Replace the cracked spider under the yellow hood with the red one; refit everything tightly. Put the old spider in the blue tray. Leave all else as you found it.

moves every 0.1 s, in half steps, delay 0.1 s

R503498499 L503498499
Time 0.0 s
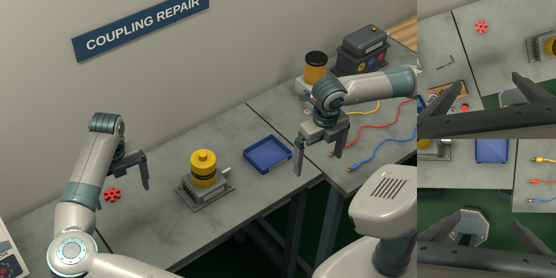C546 R564793512500600500589501546128e646738531 L428794487500600500589500546128e420737402

B504498500
B514494500
B527489500
B536486500
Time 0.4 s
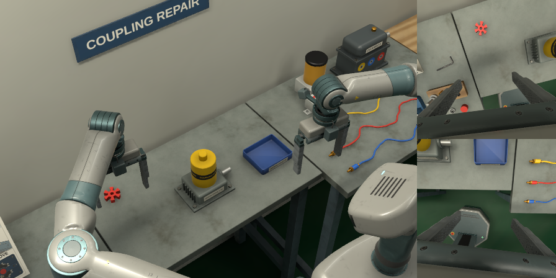C546 R564792515500600500589500546128e646738533 L427793489500600500589500546128e420737405

B537485500
B532487499
B520492499
hold
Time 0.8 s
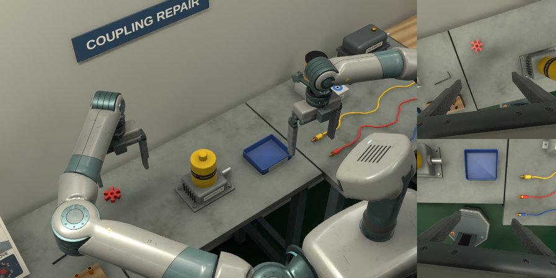C546 R562794533500600499589501546128e645738549 L426795508500600499589500546128e419737421

hold
hold
hold
hold
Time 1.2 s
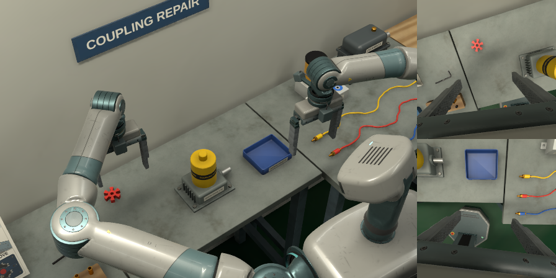C546 R563792531500600500589500546128e645738550 L426793505500600500589500546128e418737422

hold
hold
hold
hold
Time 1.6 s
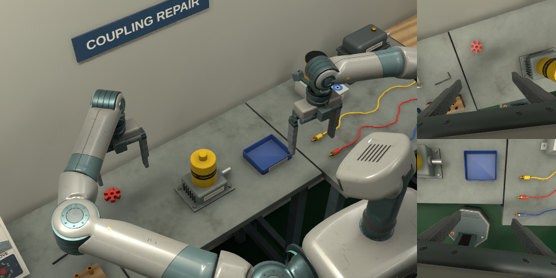C546 R563793533500600499589501546128e645738551 L426794507500600500589500546128e419737423

hold
R500500500
hold
R494498498500500500460
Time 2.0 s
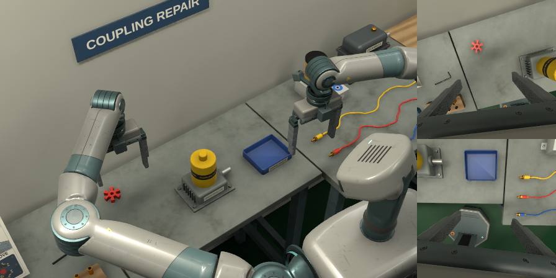C546 R562793532500600499589500546128e645738551 L426794507500600500589500546128e419737423

R473496497500500500460
R442496496500500500460
R408496497500500500475
R387496496
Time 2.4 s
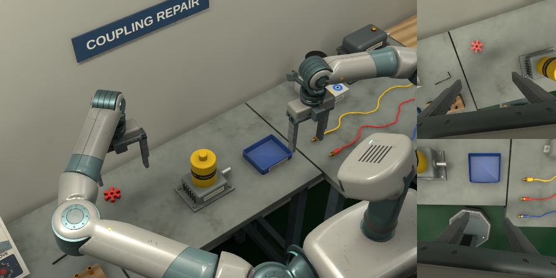C546 R556793532500600499589500546073e640738551 L426793507500600500589500546128e419737423

R377496497
R374496494e375490496
R374496494
R373494495
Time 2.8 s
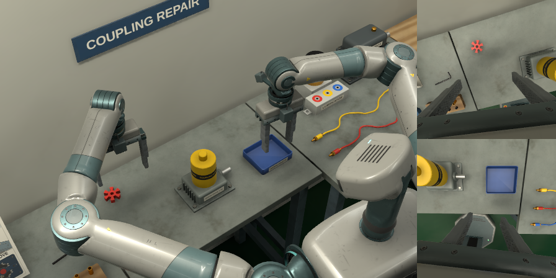C546 R534793531501600499589500546070e619736552 L426794507500600500589500546128e419737423

R375494496
R374494498
R375496496
R375496496
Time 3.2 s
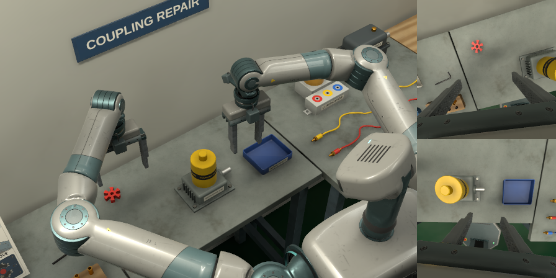C546 R511792530501600499589500546070e596735548 L426794507500600500589500546128e419737423

R377496497504500501500
R383494497
R402494497
R429494497
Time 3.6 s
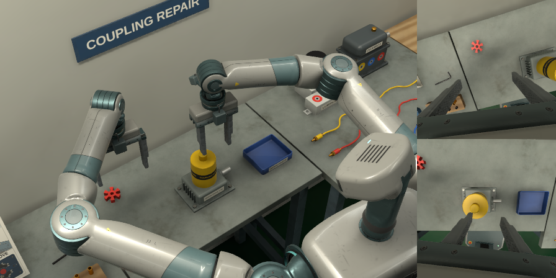C546 R489792529501600499589499546070e575735539 L426794507500600500589500546128e419737423

R462496500
hold
L504496499
hold
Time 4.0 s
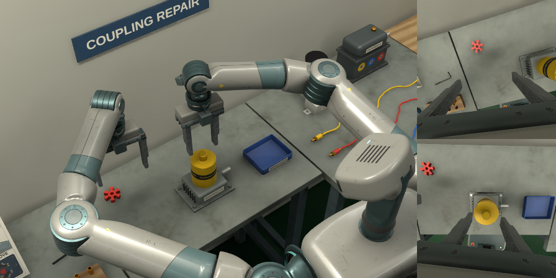C546 R482791529501600500589499546070e566734533 L426794507500600500589500546128e419737423

hold
hold
hold
R505496497
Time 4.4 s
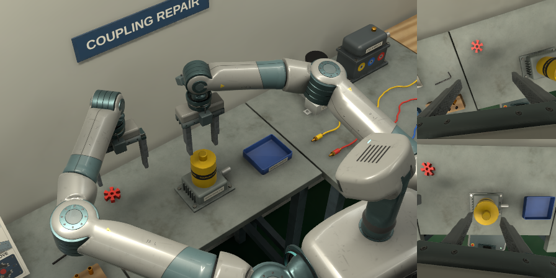C546 R482791529500600500589500546070e567734533 L426794507500600500589500546128e419737423

R507496498
hold
hold
hold
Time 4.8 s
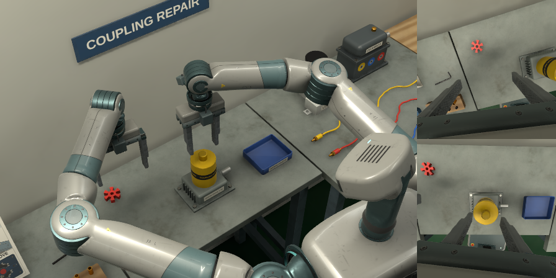C546 R483791529500600500589500546070e567734533 L426794507500600500589500546128e419737423

R501518498499500502480
R501538496
R501556496
R503556497
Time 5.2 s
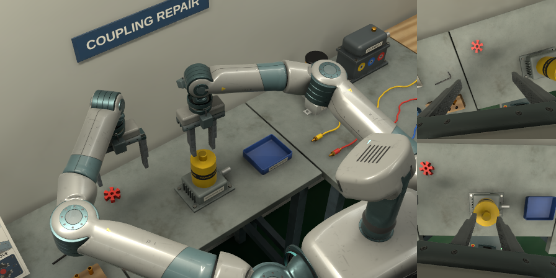C546 R482795529500600500589500546050e567736534 L426794507500600500589500546128e419737423

R503540499
R503518499500500500500
hold
R503498497500500500460
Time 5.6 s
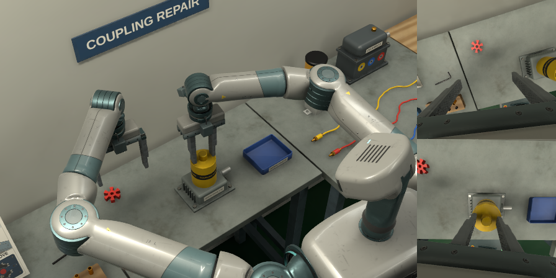C546 R482802529500600500589500546050e567741535 L426794507500600500589500546128e419737423

R503496499500500500460
R503498499500500500464
hold
R503492499
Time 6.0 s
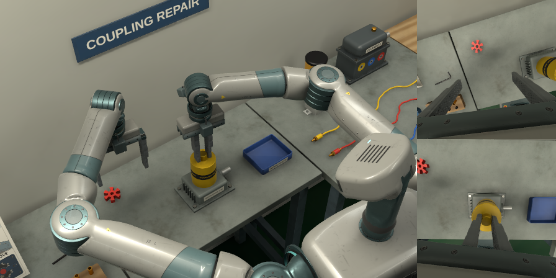C546 R482802529500600500589500546025e567741535 L426794507500600500589500546128e419737423

R504470499
R504442499
R504414499
R504396499
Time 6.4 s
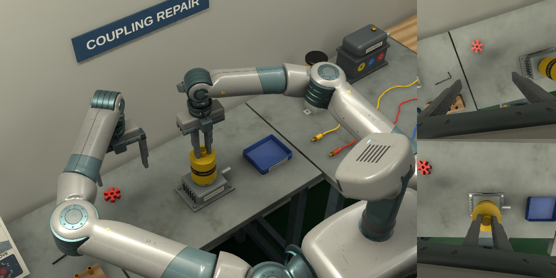C546 R482798529500600500589500546025e567738534 L426794507500600500589500546128e419737423

R504388499
R509392509 L503498499500506500460
R527420539 L503498499500542500460
R547452573 L504498499500582500460
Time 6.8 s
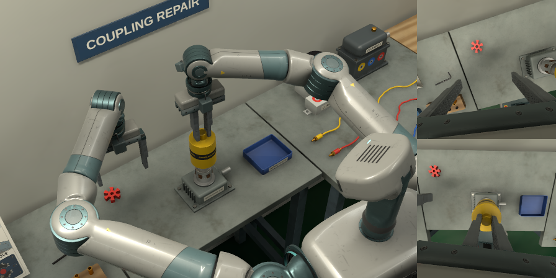C546 R483777530500600500589500546025e566728531 L426794507500600500590500544111e419737423

R562492599 L504498499500610500461
R569518609 L504498499500620500500e501508504
R569538609 L503496499500622500500
R568548607 L503496499500622500500
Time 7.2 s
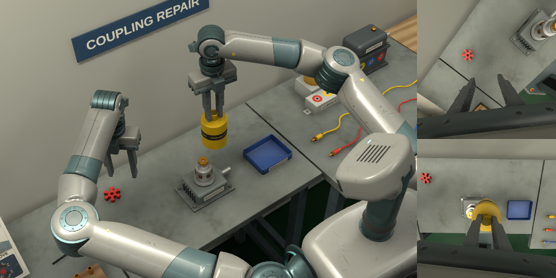C546 R491775545500600499589501546025e574727536 L426794507500600500599500490056e418739423

R566552604 L503496499502622501500e502502507
R566556604 L503498499502622501500
R566556604 L503498499502622501500
R565556602 L503498497500624500500
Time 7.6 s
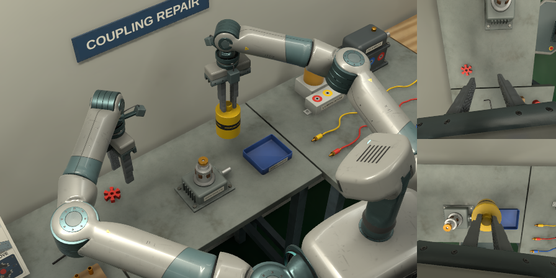C546 R503786566500600499589500546025e583733542 L426794507500600500559500419056e418739423

R563562597 L503498497500624500500e501508509
R556572586 L503498499500622500500
R540586562 L503496499500622500500
R526592536 L503498499500622500500e503504509
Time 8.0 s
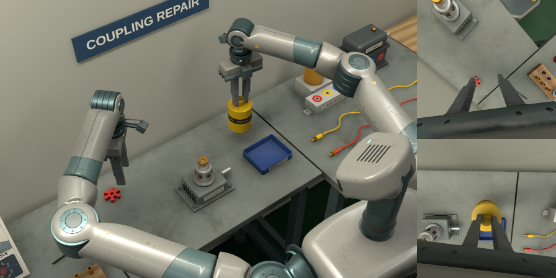C546 R513798583500600500589500546025e589740546 L426794507501600500487500401056e418740423

R514586515 L503498499502622501500
R507570504 L506498500502618501500
R503546499 L527496507502592501500
R503530497 L554498516500564500500
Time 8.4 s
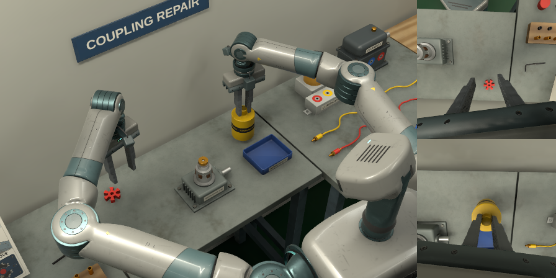C546 R515813587500600500589500546025e591748547 L426794507500600500424500435056e418741423

R503514497 L582502527500546500500e518496548
L600502536500542500500
L607502538500544500500
L610504537500546500500
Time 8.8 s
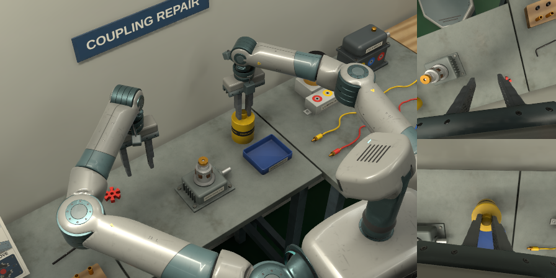C546 R515816587500600500589500546025e592750548 L440794512500600500408500461056e420741429

L607504538500546500500
L609502539500546500500e538496570
L609502539500546500500
L609502539500546500500
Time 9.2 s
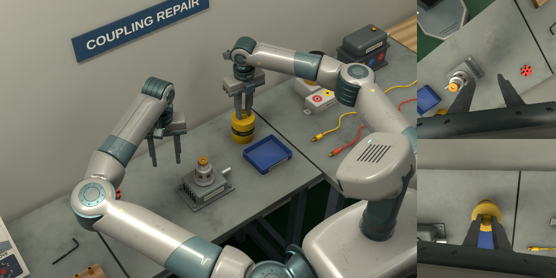C546 R515816587500600500589500546025e592751548 L458795520500600500401500489056e425741441

L609504539500546500500
L604506535501544498500
L583520528501536498500
R503500499500500500529 L558532517501524498500
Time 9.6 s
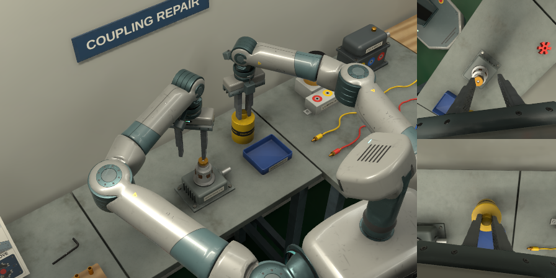C546 R515816587500600500589500546025e592751548 L475796526499600499401500513056e433741453

L529530508500512500500
hold
L504502499e503498503
hold
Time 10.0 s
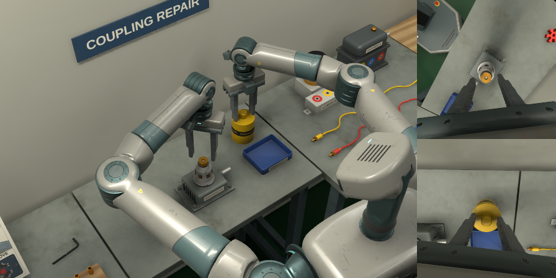C546 R515816587500600500589500546054e592751548 L482801529500600499403500524056e437744458

hold
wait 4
R501498496 L501496496
hold
hold
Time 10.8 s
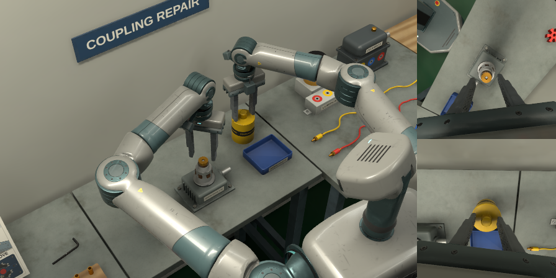C546 R515816587500600500589500546054e592751548 L482801529500600500403500524056e437743458

hold
R501474496 L503512499502506501488
R501450498 L503526499502512501500
R501428498 L503536499
